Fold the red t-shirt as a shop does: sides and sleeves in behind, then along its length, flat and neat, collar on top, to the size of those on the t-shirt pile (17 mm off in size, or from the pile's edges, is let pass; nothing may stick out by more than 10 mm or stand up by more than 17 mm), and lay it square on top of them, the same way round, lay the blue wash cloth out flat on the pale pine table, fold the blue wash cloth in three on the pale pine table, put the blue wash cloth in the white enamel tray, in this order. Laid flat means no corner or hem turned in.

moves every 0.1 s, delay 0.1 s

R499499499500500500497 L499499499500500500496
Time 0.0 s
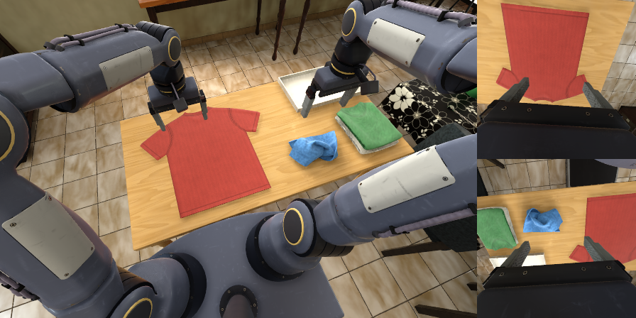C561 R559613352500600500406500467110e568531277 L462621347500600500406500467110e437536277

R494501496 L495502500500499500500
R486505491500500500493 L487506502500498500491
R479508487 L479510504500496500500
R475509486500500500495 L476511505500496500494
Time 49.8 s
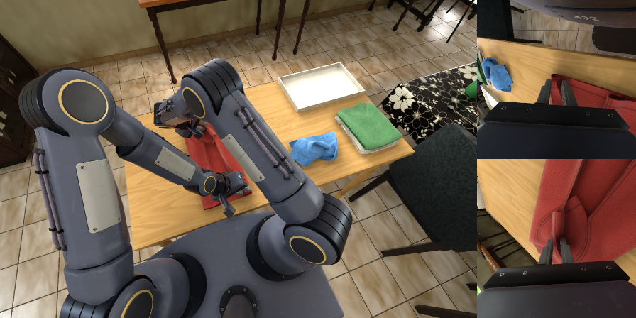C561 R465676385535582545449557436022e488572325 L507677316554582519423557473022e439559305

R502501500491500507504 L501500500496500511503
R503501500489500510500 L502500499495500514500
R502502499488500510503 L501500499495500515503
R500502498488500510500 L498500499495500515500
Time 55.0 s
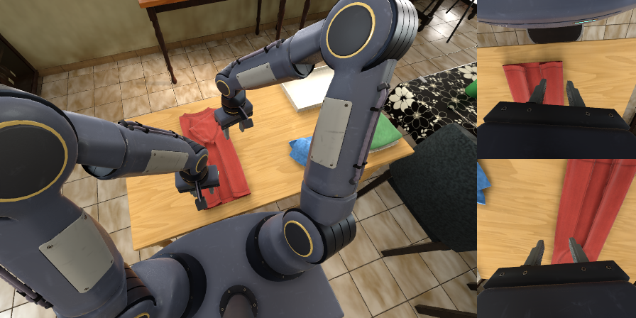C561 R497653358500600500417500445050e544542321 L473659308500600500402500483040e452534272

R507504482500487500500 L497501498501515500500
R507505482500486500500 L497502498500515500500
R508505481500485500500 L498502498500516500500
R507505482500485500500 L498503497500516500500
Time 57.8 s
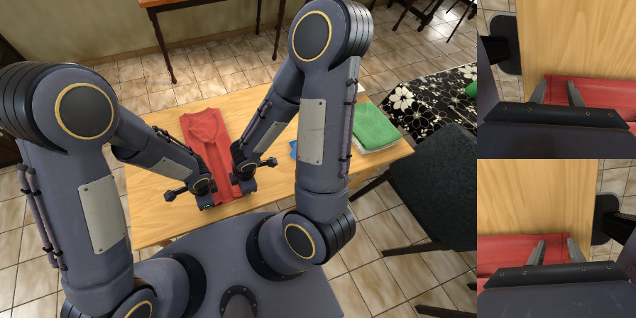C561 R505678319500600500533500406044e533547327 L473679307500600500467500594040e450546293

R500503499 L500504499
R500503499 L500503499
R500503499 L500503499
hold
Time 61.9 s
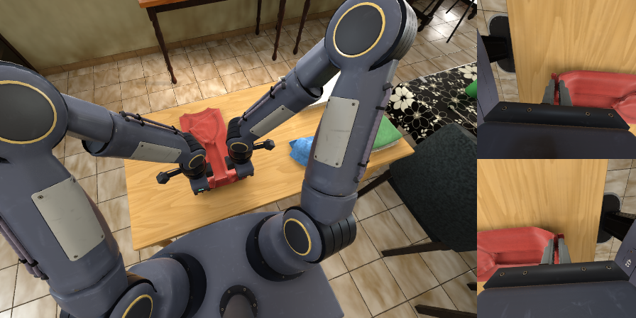C561 R502666328500600500534500406008e546544323 L470666316500600500467500594008e437543287

R494481516 L494481516
R494481517 L493481518
R494482518 L493481518
R494482519 L493481519
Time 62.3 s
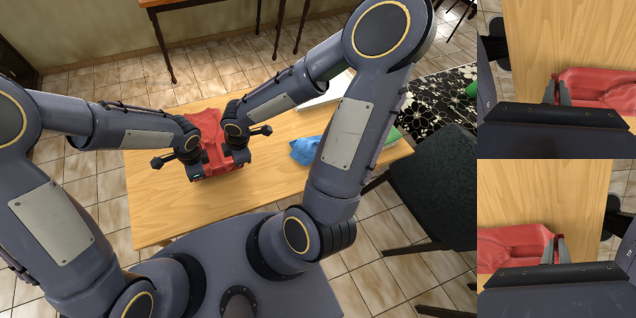C561 R499658335500600500534500406008e550542320 L468658323500600500467500594008e432541284

R493481520 L493480520
R493481520 L493481521
R492481523 L492481523
R491482524 L491482525
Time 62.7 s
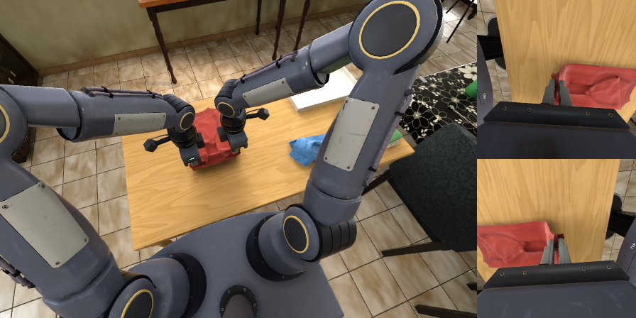C561 R496651343500600500534500406008e552542320 L465650332500600500467500594008e429541283

R490484527 L490485527
R490487528 L490487529
R490491530 L489491531
R489495532501500500500 L488494533
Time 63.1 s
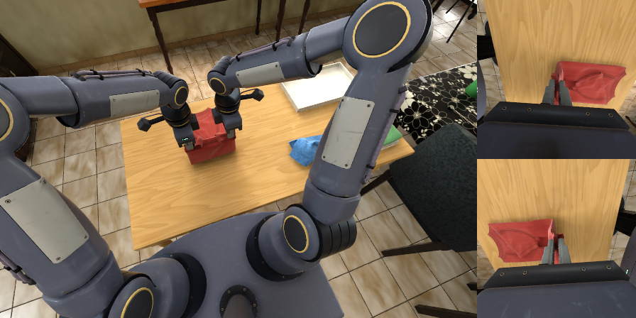C561 R493644355500600499534499406008e550544322 L461644343500600500467500594008e428543286

R489500532 L488500532
R490503530 L489504530
R490507529 L489508529
R491511527 L490511528
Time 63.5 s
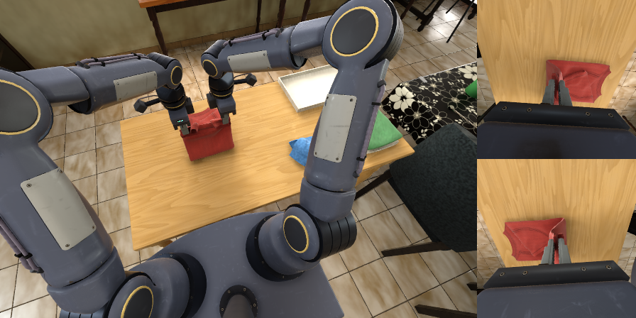C561 R488644369500600500534500406008e545551331 L456644358500600499467501594008e428551295

R491513525 L491513526
R492514523 L492514523
R493514521 L492515520
R494514519 L493515519
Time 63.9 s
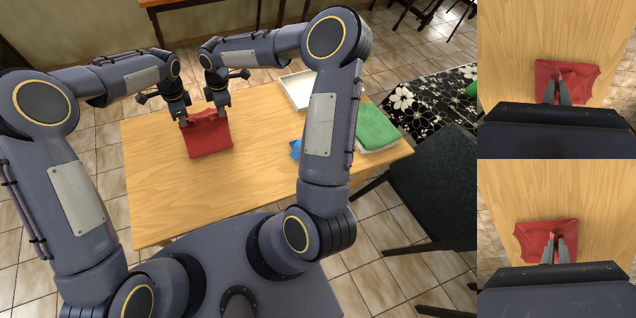C561 R484649379500600500534500406008e541556336 L452649368500600499467501594008e428557301

R494514517 L493514518
R495514516 L494514516
R495513516 L494514515
R495513515 L495513515
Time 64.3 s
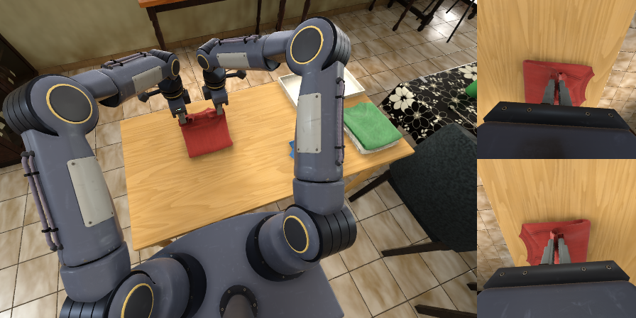C561 R482656386500600500534500406008e536563341 L449655376500600500467501594008e429565307

R495513514 L495513514
R495513512 L495513513
R496512511 L495513511
R496511510 L496512510
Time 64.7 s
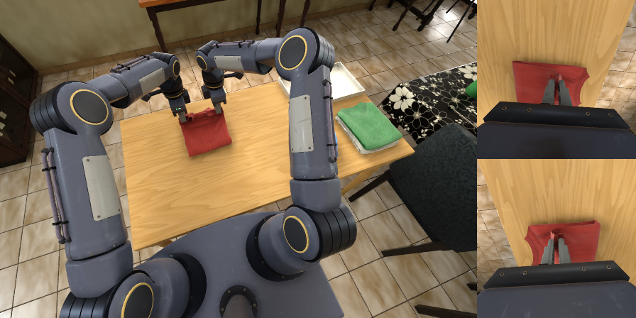C561 R480661393500600500534500406008e533570345 L447661382500600500467500594008e430572311

R497511508 L497512508
R498510506 L498510506
R499506503 L499506503
hold
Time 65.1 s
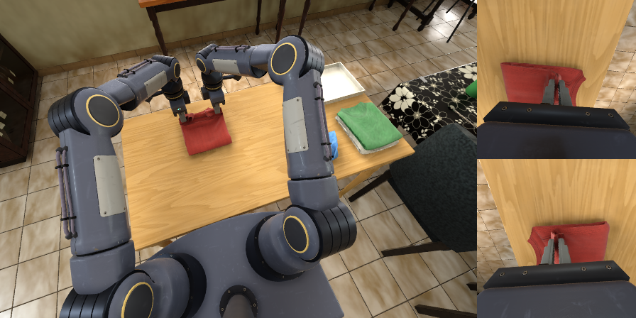C561 R478666396500600500534500406008e530574347 L446666386500600500467500594008e431578314

hold
hold
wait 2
L500498499
hold
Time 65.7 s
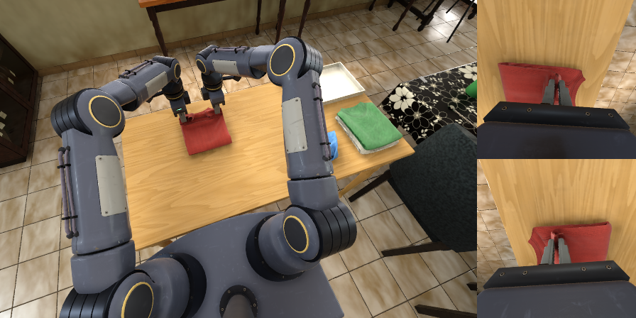C561 R478667397500600500534500406008e530575347 L446667386500600500467500594008e431579315

hold
hold
L500499498
R501496496 L501496495
R502493493 L502493492
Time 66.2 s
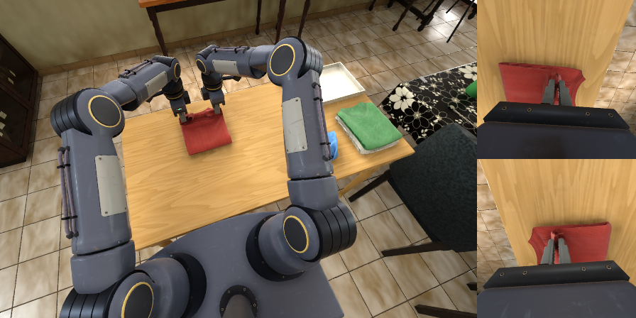C561 R478667397500600500534500406008e530575347 L446667386500600500467500594008e431579315

R503490491 L503490490
R503489490e508494498 L503489490
R504488490e508493497 L503489490
R504488490 L503489489
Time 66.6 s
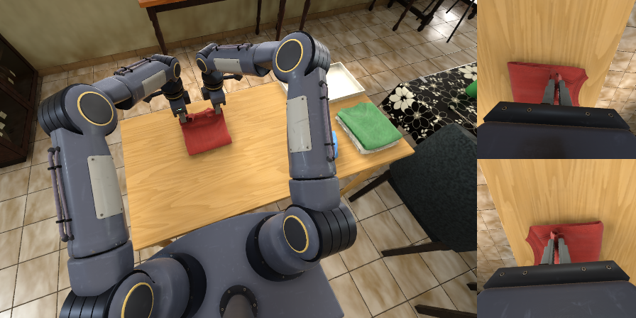C561 R480662393500600500534500406008e533571345 L447662382500600500467500594008e430573312

R504487488 L503488487
R504487487 L503486486
R505486486 L504486486
R505486486 L505486485
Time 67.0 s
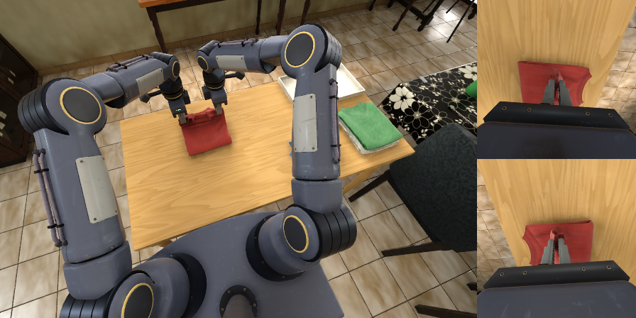C561 R481658389500600500534500406008e536566343 L449658378500600500467500594008e429568309

R505485485 L505486485
R505484484 L505484484
R505482483 L505483483
R506481482 L506481482
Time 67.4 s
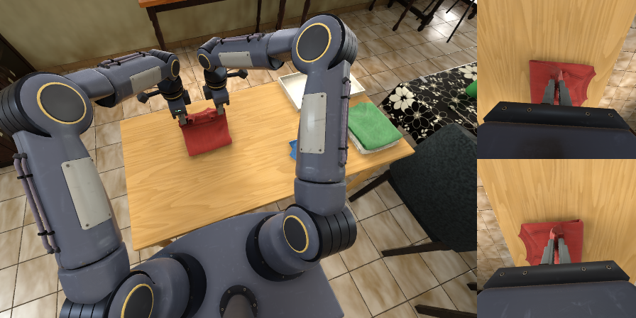C561 R483652383500600501534500406008e539560339 L451652372500600500467500594008e428561304

R506480481 L506479481
R507478480 L506478480
R507478480 L506478479
R507479480 L507479479
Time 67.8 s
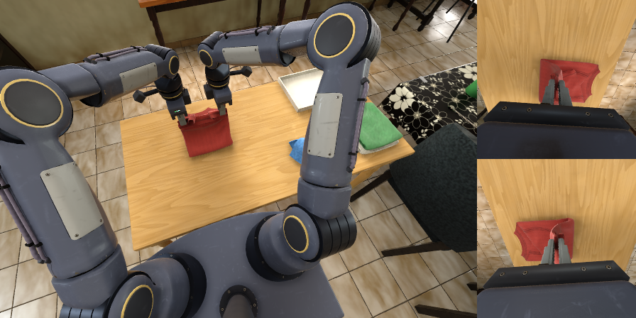C561 R486643375500600501534501406008e543553333 L453643364500600500467500594008e428554298

R507482480 L507482480
R507485479 L507485480
R507491480 L506491480
R506497481 L506497480
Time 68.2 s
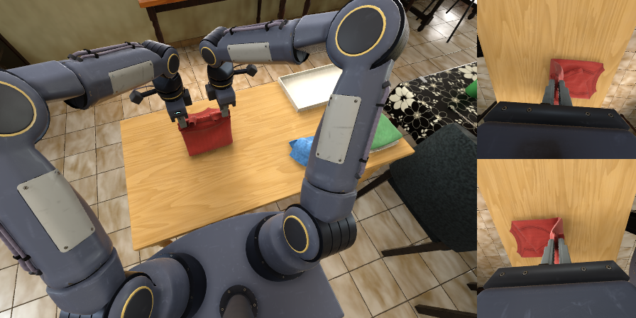C561 R489637367500600501534501406008e547547327 L456637357500600500467500594008e428547291

R506503481 L506503481
R506507482 L506507482
R505510487 L504510487
R502511494 L502511494
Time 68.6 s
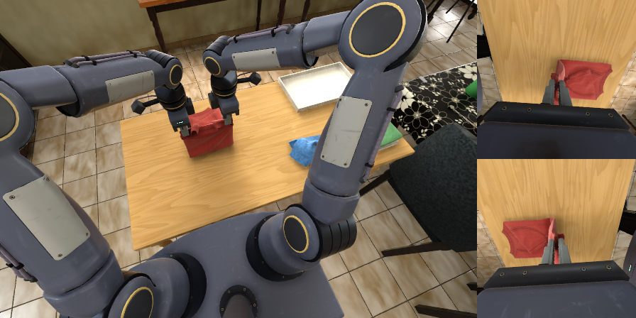C561 R491638360500600500534500406008e550544323 L459639349500600500467500594008e427544287

R499514503 L499514503
R496516510 L496516510
R494518516 L494518515
R494519518 L493519518
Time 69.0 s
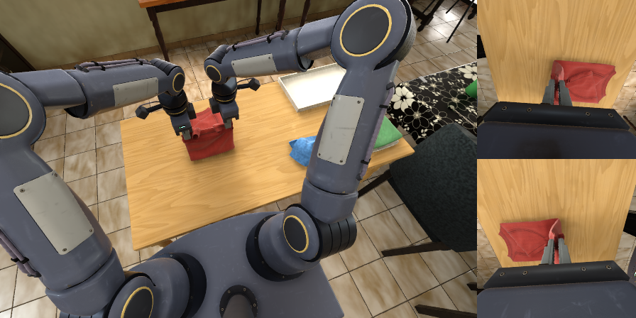C561 R490645363500600500534500406008e549546326 L458645351500600500467500594008e428546290

R494519518 L492520518
R494518517 L493519517
R494517516 L494517516
R494518516 L494517516
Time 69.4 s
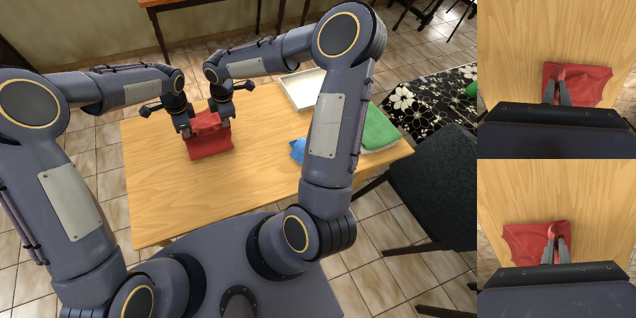C561 R488653370500600500534500406008e544552332 L455653359500600500467500594008e428553297

R494517515 L494517515
R494517516 L494517515
R494516516 L494517516
R495516515 L494516515
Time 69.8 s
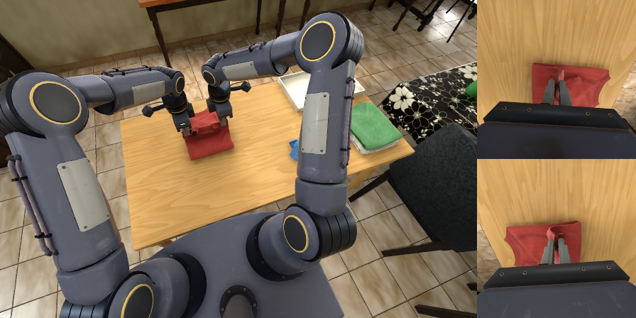C561 R485660377500600500534500406008e540559338 L453660366500600500467501594008e428559303

R495515514 L494515514
R495513514 L495513513
R495511513 L495512513
R496510512 L495510512
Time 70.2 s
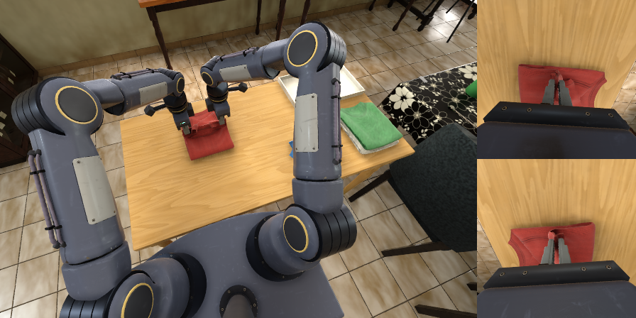C561 R483667383500600500534500406008e537565343 L451667372500600500467500594008e429567308

R496509511 L495508511
R496507510 L496507510
R496506509 L496506509
R497505509 L497506509
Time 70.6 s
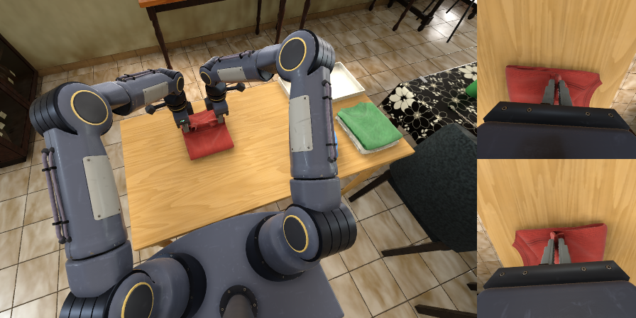C561 R481670388500600500534500406008e534570345 L449670377500600500467500594008e429572311

R497505508 L497504508
R498504508 L497504507
R497503507 L497503507
R498502506 L497503506
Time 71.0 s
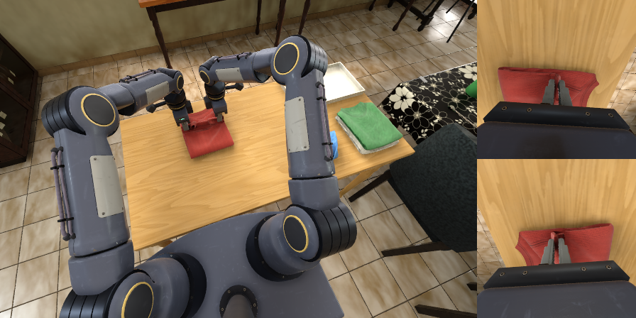C561 R480673392500600500534500406008e532574347 L448673381500600500467500594008e429576313

R498502505 L498502505
R498502504 L498501504
L499501502
hold
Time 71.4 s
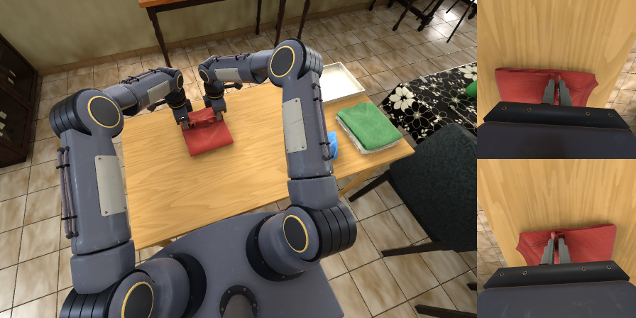C561 R479674394500600500534500406008e531577348 L447674383500600500467500594008e430579315

R500499500
hold
hold
hold
R499500500 L499500501
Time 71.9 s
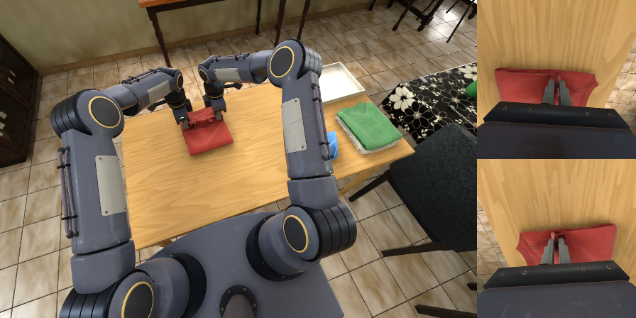C561 R479674394500600500534500406008e530577348 L447674383500600500467500594008e430579315

R498500502 L498500503
R497501505 L497501504
R497501506 L497501505
R497501506 L497502505
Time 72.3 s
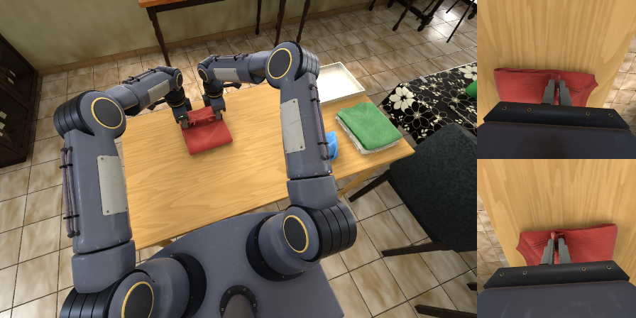C561 R478674396500600500534500406008e530578349 L446674385500600500467500594008e430581315

R497501506 L496501505
R497501506 L496501505
R497501505 L497501505
R497501505 L498501504
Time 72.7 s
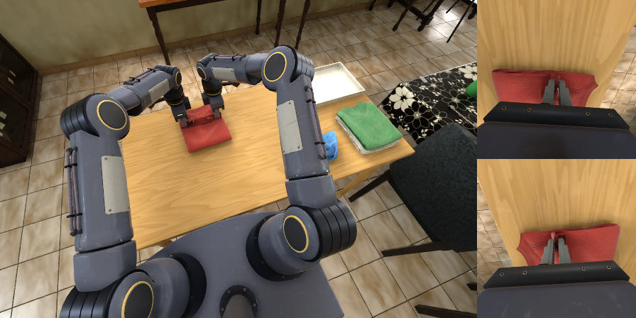C561 R477675399500600500534500406008e527581350 L444675388500600500467500594008e431585317

R498501504 L498501503
R499500502
L499500500
hold
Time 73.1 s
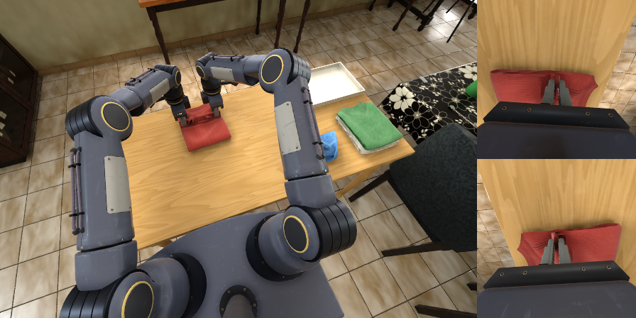C561 R476675400500600500534500406008e526583350 L444675389500600500467500594008e431586317

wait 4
R501500499
hold
hold
hold
R500499499501500500505 L500499499501500501505
R500498499502500501517 L500498498502500501517
L500498498502500501500
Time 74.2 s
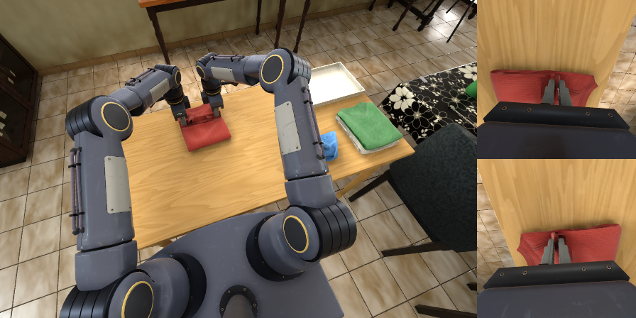C561 R476675400500600500534500406008e527583350 L444675389500600500467500594008e431586317

R500498499502501501529 L499498498502500501530
L499498499
R500498498502500500529 L500498498502500500532
R500497498 L500498499502500500500
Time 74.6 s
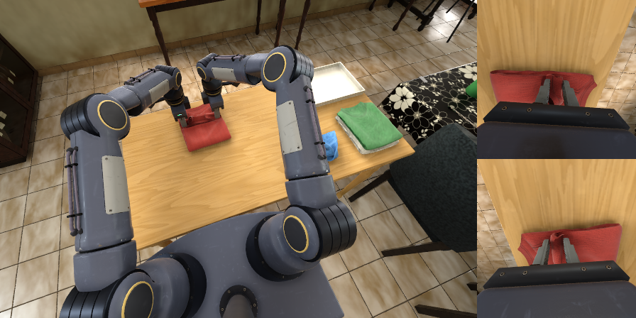C561 R476675400499600503533503406035e528581349 L444675389499600503467497594032e431584317

R500497498502500501500 L500498498502500501500
L500498499
hold
hold
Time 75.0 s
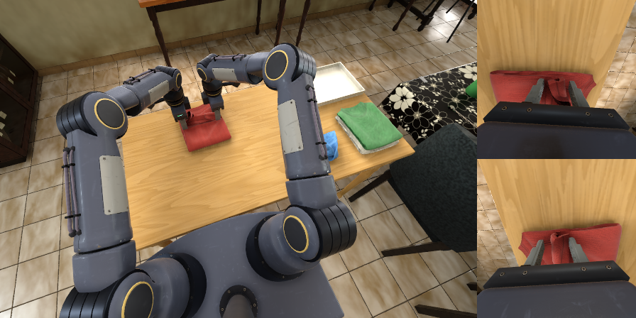C561 R476674400498600505533505406050e528579349 L444674389498600505467495594050e430582316

hold
R500499499
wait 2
R500500499500500500503 L500499499500500500503
R499501498501500500500 L501501498501500500500
R499502497503500501505 L502502497503500501505
R499501497504500501500e503498500 L502502498504500501500
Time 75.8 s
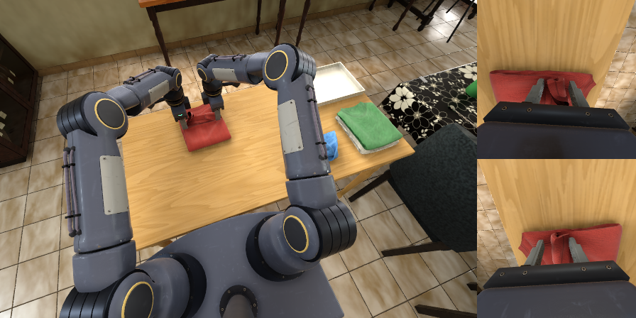C561 R476675400498600505533506406052e528579349 L444675388498600505467494594050e430582316

R499501498503500501500 L502501500503500501503
R498500501503500501500 L500501502503500501500
R498500503503500501505 L499500503503500501500
R498499505503500501500 L497499505503500501500
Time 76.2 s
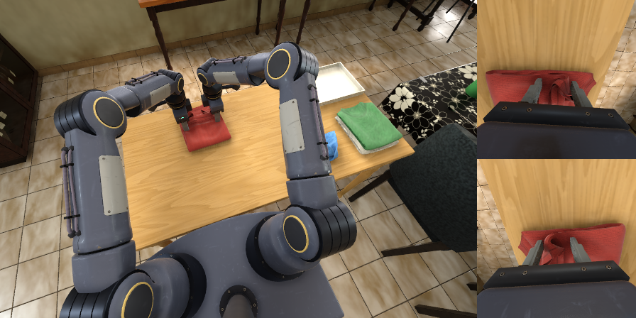C561 R476676400497599510533511406055e529578349 L445676389497599510467490594058e431580315

R497499508503500501500 L497498507503500501500
R497499509503500501500 L497499508503500501500
R497499508503500501500 L497499508502500501503
R497499507 L497499508502500501500
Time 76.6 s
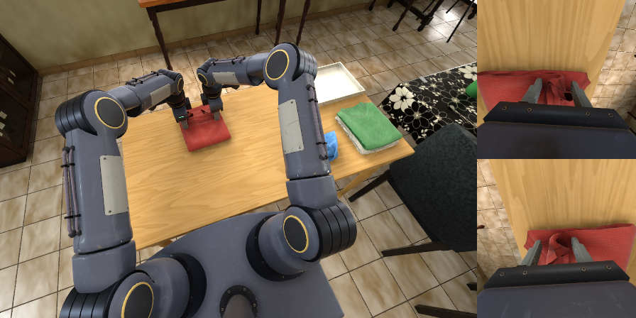C561 R475676403495599514533515407060e529579349 L443676392495599514467485593058e431581316

R497499507503500501500 L497499508503500501500
R497499508503500501500 L497499507503500501500
R497498508503500501500 L497498507503500501500
R497498508503500501500 L497498508503500501500
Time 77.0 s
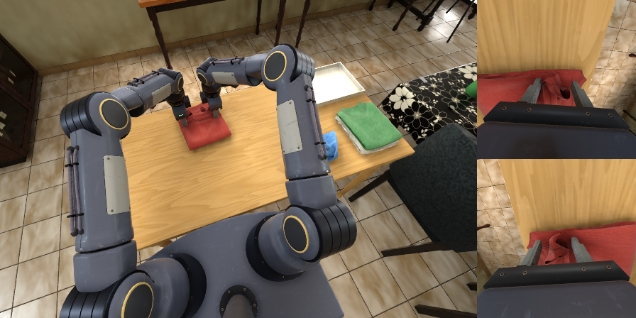C561 R473676407494598518532519407060e527580349 L442676396494598518467481593061e432582316

R497498508503500501500 L497499508503500501500
R497499508503500501500 L497499508503500501500
R497499508503500501500 L497499507503500501500
R497499507503500501500 L497498507503500501500
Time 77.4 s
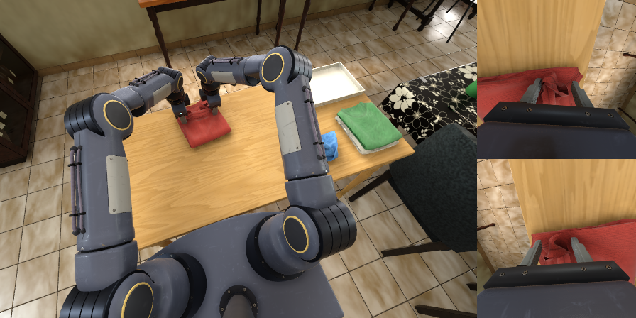C561 R472675410493597521532522408060e527581349 L441675399492597521467478592061e433584317

R497498507503500501500 L497498508503500501500
R497498507503500501500 L497498508503500501500
R497498508503500501500 L497499507503500501500
R497498507503500501500 L497498506503500501500
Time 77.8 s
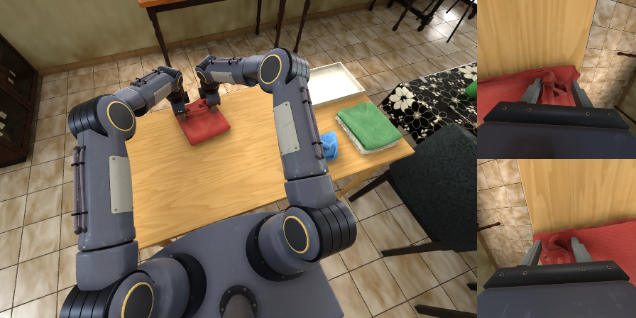C561 R471675414491596525532527409060e525583350 L439675403491596525468473591061e433585318

R498498506 L497498506
R498498506503500501500 L497498506503500501500
R497498506 L498498506503500501500
R497498505503500501500 L498497505503500501500
